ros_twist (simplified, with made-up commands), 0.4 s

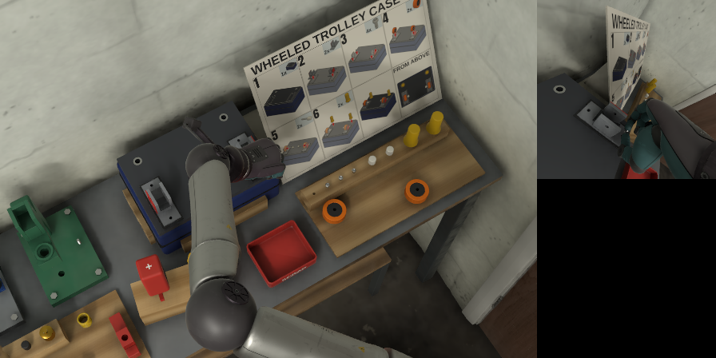R 601 180 892, 5 -2 -100, 44 -90 4, 0, tips 18 35 107, 19 56 107, 6 44 71, -10 41 62, -21 39 56. Base. Camera -82 262 2330, 42 -6 -91, -17 -99 -1

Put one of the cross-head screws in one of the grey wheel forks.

twist: {linear: {x: 0.001, y: -0.001, z: -0.013}, angular: {x: -0.01, y: -0.01, z: 0.00}}
gripper: {position: 0.001}
thumb: {thumb_x: 0.000, thumb_y: 0.000, thumb_z: 0.000}
index: {index_x: 0.000, index_y: 0.000, index_z: 0.000}
middle: {middle_x: 0.000, middle_y: 0.000, middle_z: 0.000}
ring: {ring_x: 0.000, ring_y: 0.000, ring_z: 0.000}
little: {little_x: 0.000, little_y: 0.000, little_z: 0.000}
cmd_vel: {linear: {x: 0.000, y: 0.000}, angular: {z: 0.000}}
